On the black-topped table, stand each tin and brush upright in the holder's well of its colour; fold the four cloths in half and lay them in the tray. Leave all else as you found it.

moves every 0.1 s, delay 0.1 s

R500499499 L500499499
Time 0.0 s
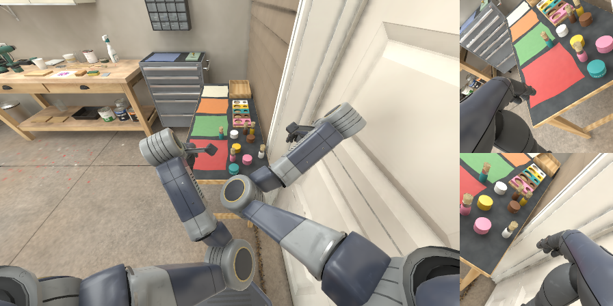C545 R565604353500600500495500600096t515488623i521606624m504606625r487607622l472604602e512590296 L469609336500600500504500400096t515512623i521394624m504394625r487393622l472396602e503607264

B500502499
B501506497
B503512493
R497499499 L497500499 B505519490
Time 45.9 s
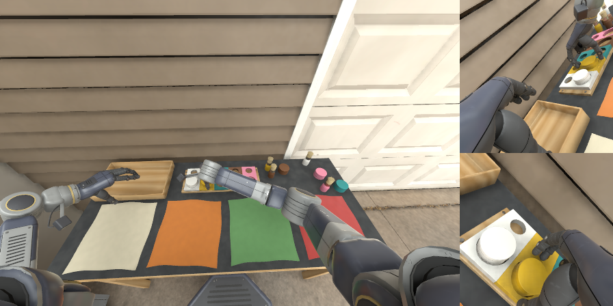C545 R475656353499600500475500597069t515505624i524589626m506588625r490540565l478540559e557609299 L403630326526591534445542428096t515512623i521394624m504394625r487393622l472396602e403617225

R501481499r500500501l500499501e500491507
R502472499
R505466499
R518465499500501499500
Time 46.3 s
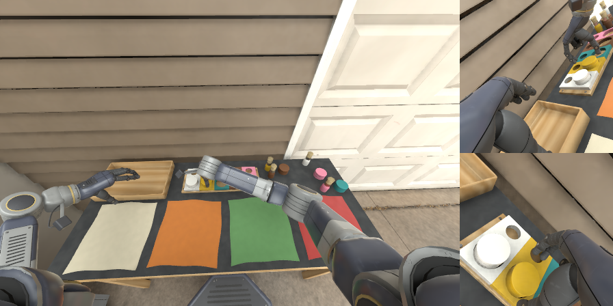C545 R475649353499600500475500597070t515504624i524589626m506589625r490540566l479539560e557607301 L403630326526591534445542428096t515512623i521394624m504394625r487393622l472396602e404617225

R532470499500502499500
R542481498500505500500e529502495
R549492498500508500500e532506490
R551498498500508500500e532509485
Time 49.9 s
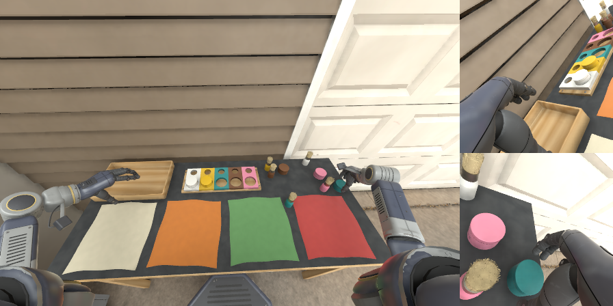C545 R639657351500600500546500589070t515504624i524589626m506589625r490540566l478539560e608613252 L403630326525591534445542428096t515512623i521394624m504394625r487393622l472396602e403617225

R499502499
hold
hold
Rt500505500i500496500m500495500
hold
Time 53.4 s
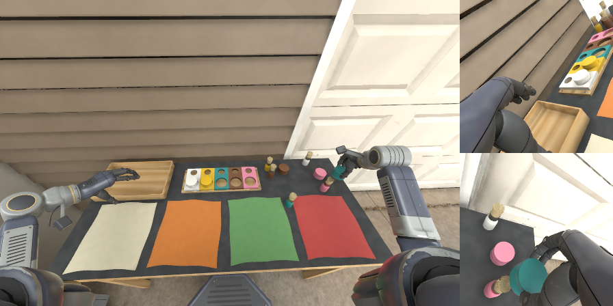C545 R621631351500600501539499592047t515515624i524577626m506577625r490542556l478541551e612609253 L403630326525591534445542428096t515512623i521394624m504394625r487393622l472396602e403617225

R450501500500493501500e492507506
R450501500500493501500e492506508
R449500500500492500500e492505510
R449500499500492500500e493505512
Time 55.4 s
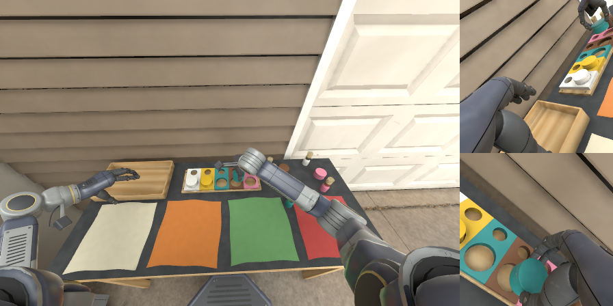C545 R510642353500600500488500599047t515515624i524577626m506577625r490542556l478541551e581612291 L403630326525591534445542428096t515512623i521394624m504394625r487393622l472396602e403617225

R463511502500496501500
R474513501501497501500
R488514500
R497513499
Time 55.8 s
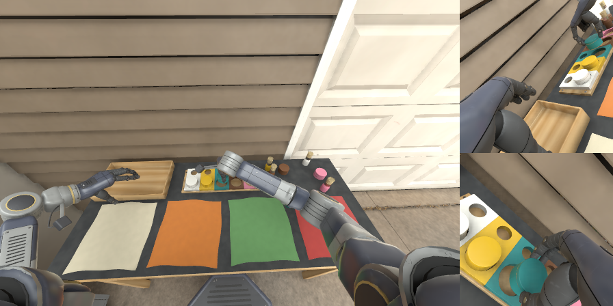C545 R494647354500600500482500598047t515515624i524577626m506577625r490542556l478541551e570610297 L403630326526591534445542428096t515512623i521394624m504394625r487393622l472396602e404617225

R501507499
hold
hold
hold
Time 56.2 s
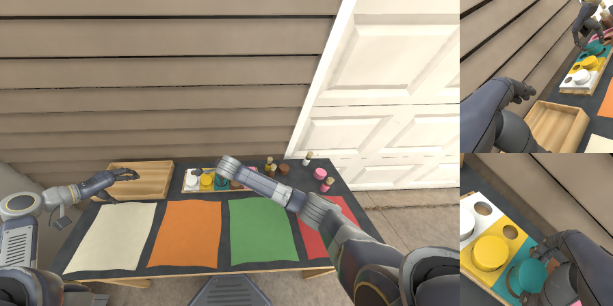C545 R493651354500600500482500598047t515515624i524577626m506577625r490542556l478541551e569611296 L403630326526591534445542428096t515512623i521394624m504394625r487393622l472396602e403617225

R501501499
R502503499
R502504499
R501503499
R501503499
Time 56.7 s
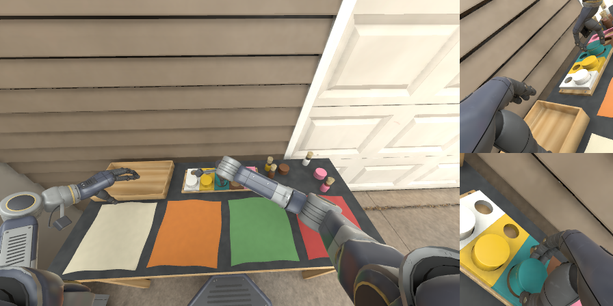C545 R493652354499600500482500598047t515515624i524577626m506577625r490542556l478541551e570612295 L403630326526591534445542428096t515512623i521394624m504394625r487393622l472396602e403617225

R501504499
R501504499
R501503499
R501503499
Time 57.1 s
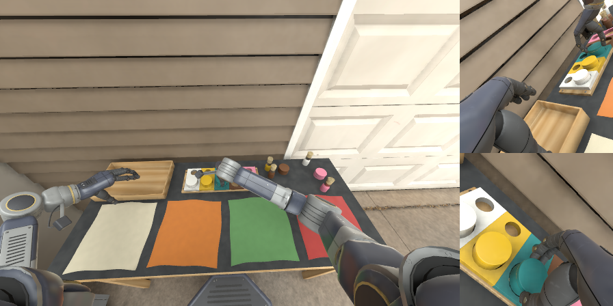C545 R493654354500600500482500598047t515515624i524577626m506577625r490542556l478541551e569613295 L403630326526591534445542428096t515512623i521394624m504394625r487393622l472396602e403617225

R501503499
R501503499
R501504499
hold
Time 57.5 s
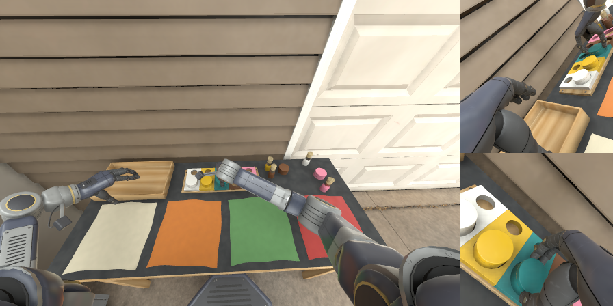C545 R493656354500600500482500598047t515515624i524577626m506577625r490542556l478541551e569613294 L403630326526591534445542428096t515512623i521394624m504394625r487393622l472396602e403617225

hold
R501501499t501513498i499494499m500494499r500501500
Rt500504500i500498500m500498500r500501500
Rt500499500i500501500m500501500r500499500
Rt500498500i500502500m500502500r500499500
Rt500497500i500504500m500503500
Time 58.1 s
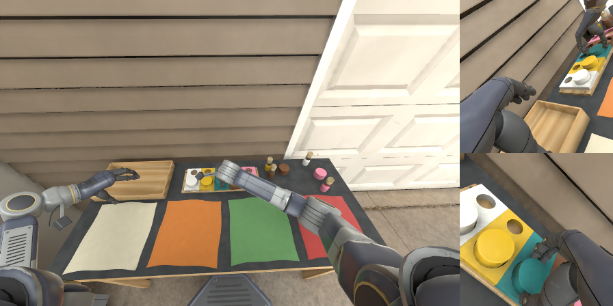C545 R493657355499600500482500598050t515513624i524578626m506578626r490542556l478541551e569614294 L403630326526591534445542428096t515512623i521394624m504394625r487393622l472396602e403617225

R501500499t500496500i500505500m500505500
Rt500491500i500510500m500510500r500498503l501498502
Rt500494500i500508500m500508500r500499506l501498505
Ri500505500l500499504
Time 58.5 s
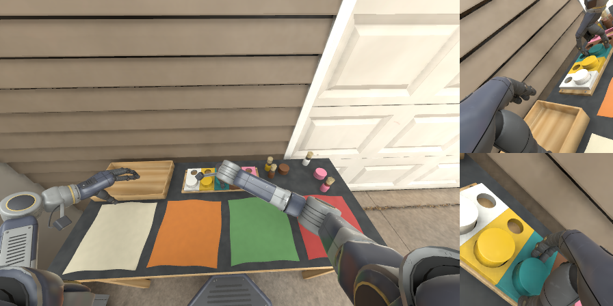C545 R493657354500600500482500598064t515507625i524586626m506586626r490541558l479540552e569614294 L403630326526591534445542428096t515512623i521394624m504394625r487393622l472396602e403617225

Rr500500503l500500503
Rr500500502l500500503
Rr500500502l500500503
hold
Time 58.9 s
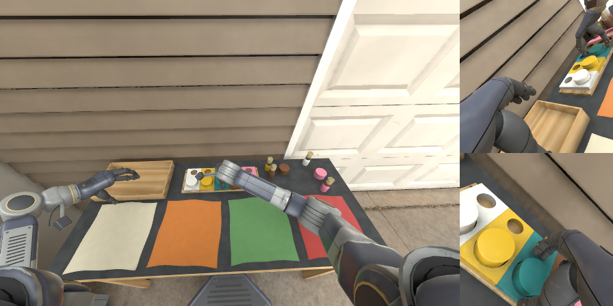C545 R493657354499600500482500598069t515505624i524589626m506588626r490540563l478539557e569614294 L403630326526591534445542428096t515512623i521394624m504394625r487393622l472396602e403617225

Rr500500502l500500502
Rr500500502
R501497499t500499500m500501500l501500501
R501490499e501494506
R501482499
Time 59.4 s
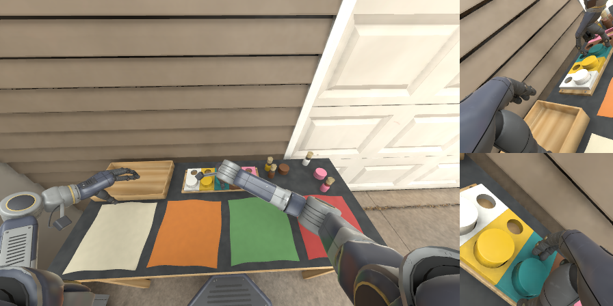C545 R493656354499600500482500598069t515505624i524589626m506589626r490540565l479539559e569614294 L403630326526591534445542428096t515512623i521394624m504394625r487393622l472396602e403617225

R502473499
R505466500
R515465503
R528468507500502499500
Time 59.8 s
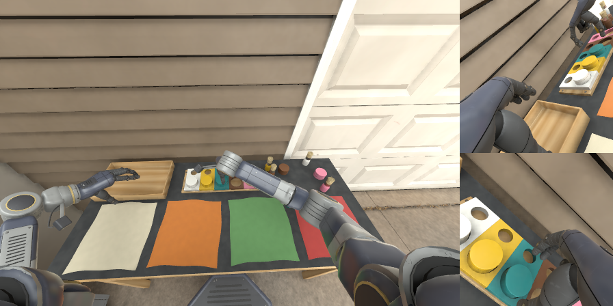C545 R494644355499600500482500598070t515504624i524589626m506589626r490541566l479539559e570610297 L403630326526591534445542428096t515512623i521394624m504394625r487393622l472396602e403617225

R540480509500504499500e522494498
R547491511500505500500e526498491
R549498512499505500500e526502487
R549500512499505500500e524502486
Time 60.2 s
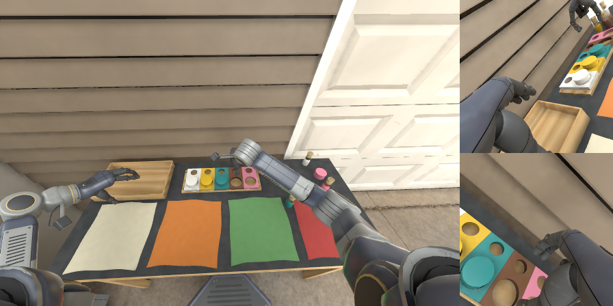C545 R512636360500600500488500599070t515504624i524589626m506589626r490541566l479539559e579608296 L403630326526591534445542428096t515512623i521394624m504394625r487393622l472396602e403617225

R549500512500505500500e522502485
R549499511500505500500e521501485
R549499511500505500500e519500486
R549499512500505500500e518499487
